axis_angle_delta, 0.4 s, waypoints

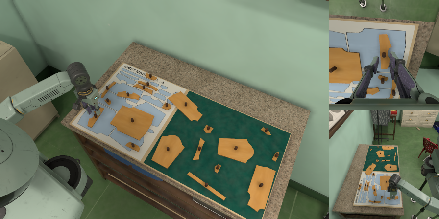R 534 237 63, 0 0 -100, -17 98 0, 28. Base. Camera 209 -412 1042, 44 33 -84, 59 -81 -2

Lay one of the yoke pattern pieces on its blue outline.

position: -0.1 0.0 -2.3
base: 0.0 0.0 0.0
